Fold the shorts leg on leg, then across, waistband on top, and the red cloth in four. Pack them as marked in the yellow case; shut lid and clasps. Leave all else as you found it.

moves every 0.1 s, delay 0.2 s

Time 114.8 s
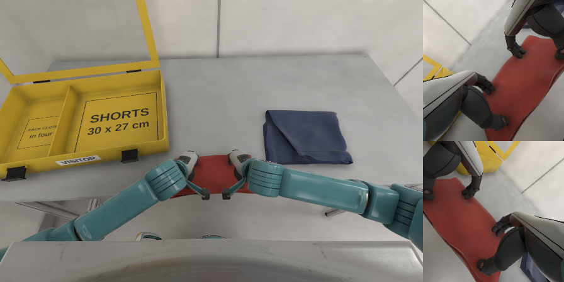C558 R519646310501600496480504598076t515502623i521592624m504592624e595593267 L482646309500600495484495401069t515491624i521407625m504407624e415607250 E500558

R500501496t500501501i500505500m500506501 L499501496t500508500i500495499m500494500
R500501496t500498501i500504501m500505501 L499501496t500508500i500496500m500496501
R501501496t500497501i500503501 L499501497t500506500i500495500m500495501
R501501496t500496500 L499501497t500504500
R501501496t500495500i500502500m500502501 L499501497t500504500i500496500m500495500e497499501
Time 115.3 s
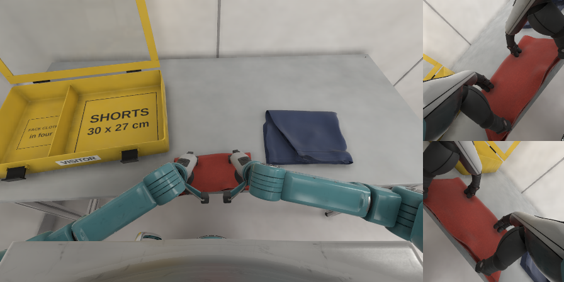C558 R520646307501600496480504598091t515499625i521604624m504604624e596593266 L482646306500600495484495401089t515502624i521398624m504398624e415607249 E500558

R501502496t500494500i501503500m500502501 L499501496t500504500i500497500
R501502496t500494499m500502501 L499501496t500505499i500496499m500495500
R501501496 L499501497
Ri500499500m500498501 L500501498i500499500m500499501
Rm500496501 Li500502500m500501501
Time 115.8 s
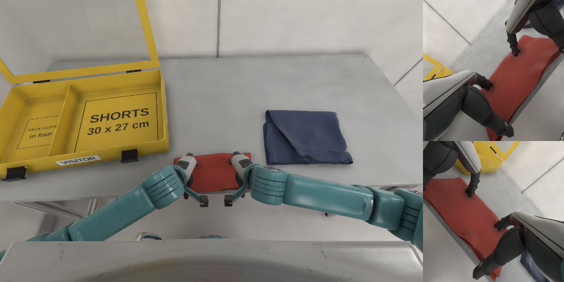C558 R520646306501600496480504598096t515491624i521607624m504609625e596593265 L482646305500600495484495401096t515508624i521393623m504392624e413607248 E500558

Rm500495501 Li500504501m500503501
Ri500501499m500495500 Li500504501m500504500
Rm500495500 Li500503501m500504500
Rm500495501 Li500504501m500505501
Li500505501
Li500506502m500504501
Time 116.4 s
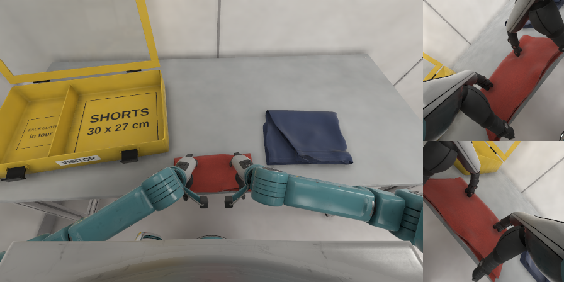C558 R520646305501600496480504598096t515490623i521602625m504605625e596593265 L482646304500600495484495401096t515509623i521397624m504394625e414607248 E500558

Ri500504499m500497501 Li500506502
Rm500496501 Lt500499501i500508503m500505501
R499497499499499500500 L500497500t500500501i500507502m500503501
R499491500499497500500t500502501i500502499m500497500 L499491500t500499501i500507502m500504501
R498482501499495500500t500503501i500499500m500500499 L498483501500500501500m500502500
R497475501500493500500t500508502i500495501m500500499 L496475502501500501500i500497499m500500499
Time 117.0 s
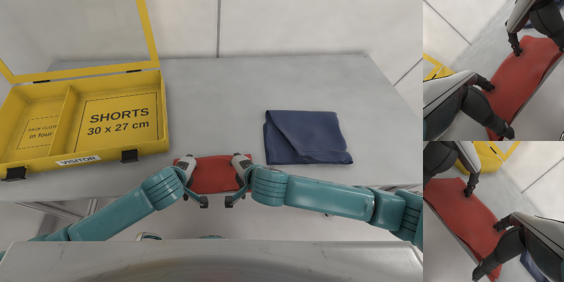C558 R520645305501600496479504598096t515490624i521604625m504602626e597593266 L482645304500600495484495401093t515510624i521405627m504399626e413607248 E500558

R495477501500490500500t500502500i500499500m500498500 L492472502t500498500i500493498m500498499
R493483502500487500500t500504501i500501500 L488473503501500500500t500491502i500497499m500501500
R490489502500485500500t500497499i500507498m500499500e503488513 L483477503t500497500i500493498m500502500
R488493502500484500500t500502500i500501499m500495500 L478480503502500500500t500498500i500494498m500504500
R486495502499483500500t500501499i500495499 L472481503t500500499
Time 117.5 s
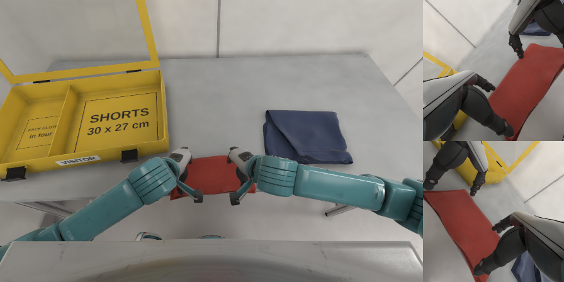C558 R517635306502600496462504592088t515496625i521598627m504600625e598588271 L477632305499600497484497401085t515504625i521407628m504400626e411605251 E500558

R483496501499483501500t500503499i500493499m500495500 L468483503501500500500t500498500m500503500e469485499
R481495501500483501500t500503499i501495498m500495500 L465484504501500500500t500498500m500503500
R480496501500483500500t500504500i501500499m500495500 L462485504502500500500t500497500i501497498m500503500
R479497501500484500500t500506500i500497500m500495500 L461487504t500496501i501495499m500501500
R478498501500484501500t500510501i500494501m500498500 L460489505501500500500t500501500i501491498
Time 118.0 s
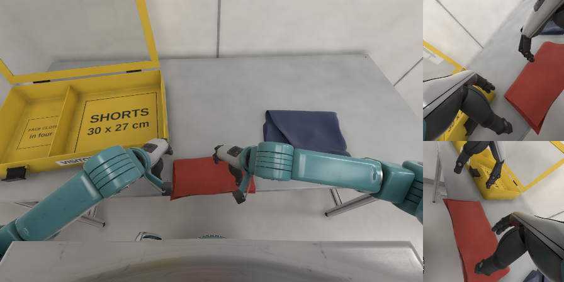C558 R508632307503600497433504574077t515500624i521592625m504592625e595584278 L459622308500600500484500401081t515501625i521405627m504405625e394596249 E500558

R477498502500483501500t500501500i500499500 L461490505502500500500t500498500i500497498m500503500
R477499502500483500500t500504500i500496500m500495500 L463490505t500499499i500506499m500504500
R477500501500483500500t500503500 L465490506502500499500m500504500
R477500501500484501500i500496500m500495500 L466491507502501499500t500497500i500505499m500503500
R475501501500484501500t500504500i500496500m500495500 L466492507i500497499m500501500
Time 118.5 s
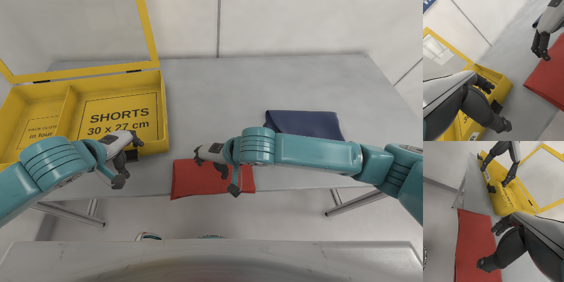C558 R497631308504600498415504553066t515506625i521587626m504587625e587582286 L441617310500600503483503401076t515498625i521406627m504409625e376579242 E500558

R473503501500483500500i500496500 L466493509501501500500t500487500i500503500m500505499
R471505501500483500500t500503500i500496500m500496500 L467493510502501500500t500498500i500502500m500503500e480451495
R471506501500483500500t500504500i500495500m500496500 L468493510502501500500t500498500i500503500m500503500e483447498
R473508501500484501500m500496500 L471494510502501500500i500503500e488453499
R475508501500484501500t500504500i500496500m500496500 L475496510502501500500e494472496
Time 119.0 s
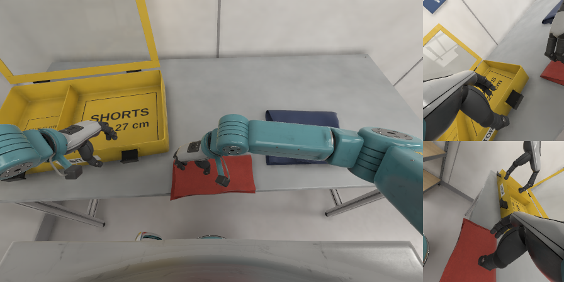C558 R483633308504600498403504524055t516511625i521581626m504581625e574579293 L423612315501600506481506402065t515491625i521409626m504413625e365554238 E500558

R480513500500486500500m500499500 L481499508i500503500
R485517501500489499500t500510499i500493499m500496499 L485499506501500500500t500497500i500501500m500502500
R491520500500493499500t500502500i500499500m500499500 L490500504t500491500i500504500m500504500
R494517500500495499500 L494500503t500501500i500502500m499500500
R497511500 L498500502500500500500m500498500
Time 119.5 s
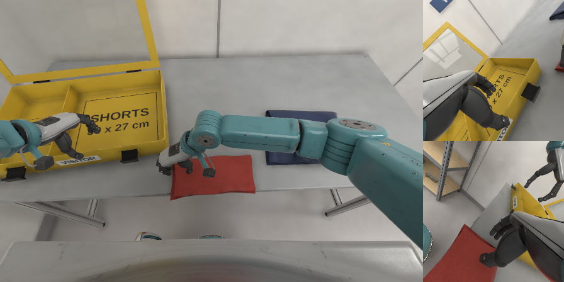C558 R472641309505600499400505498039t516520624i521574625m504575625e562579295 L412611320501600508480508402059t515489625i521413626m505416625e363548235 E500558

L499500500m500498500
hold
hold
R502501495
R504501492501500499500e505498501
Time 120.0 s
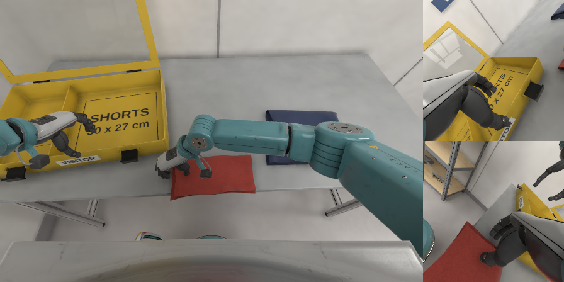C558 R471644309505600499400505496043t515518625i521576626m504576625e560580295 L411611320501600508480508402062t515492625i521415626m504414625e363548235 E500558

R504502493
R502502496
R500506498
R500508499500500499500
R500506500
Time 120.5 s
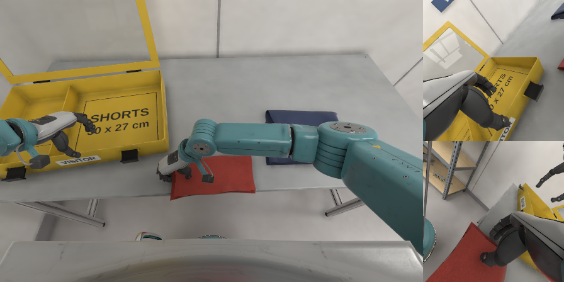C558 R472645306506600500400506496043t515518625i521576626m504576625e561580294 L411611320501600508480508402063t515492625i521415626m504414625e363548235 E500558

hold
hold
hold
R500502500
R500503500t499500500
R500503500
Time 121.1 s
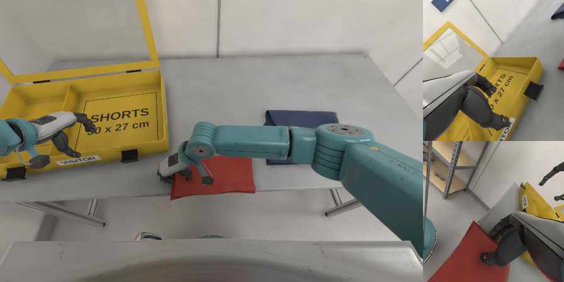C558 R472647306507600500400507496043t515517625i521576626m504576625e561581294 L411611320501600508480508402063t515492625i521415626m504414625e363548235 E500558

hold
R501503500
hold
R501504500t500500499
Rt500503500i500498500m500498500
R502504500t500509499i500495499m500497499
R504504500t501519497i500489498m500494499
R505503500t503530492i499481495m500491497
R504503500t503532489i499480494m500489497
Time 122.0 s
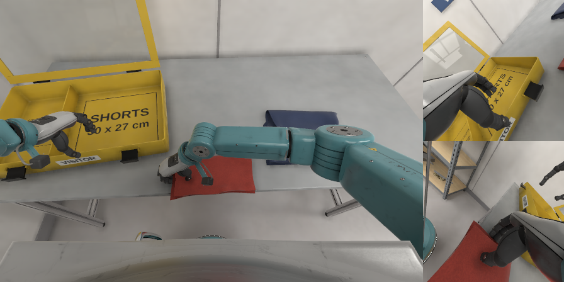C558 R473648306507600500400507496028t515527623i521567624m504571624e561581294 L411611320501600508480508402063t515492625i521415626m504414625e363548235 E500558

R504503500t503524490i499484495m500489497
R504502500t502516494i500487497m500492499
R504502501t502516493i500486496m500494499
R505503501t502518493i500485495m500493499
R506504501t502519492i499484494m500492498
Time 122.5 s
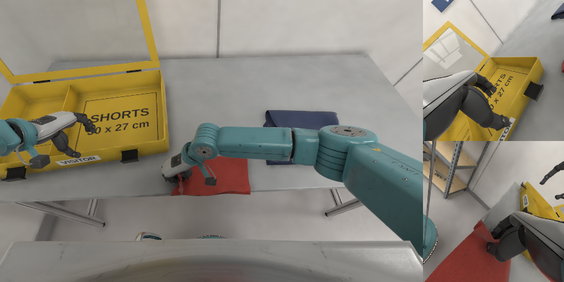C558 R474648306507600500400507496004t516541620i521559623m504562623e563581294 L411611320501600508480508402063t515492625i521415626m504414625e363548235 E500558

R506504500t502520491i499483494m500492498
R505504500t503521490i500481493m500491497
R505504500t503522490m500491497
R505504500t503523489i500480492m501490496 L500500501
R504504500
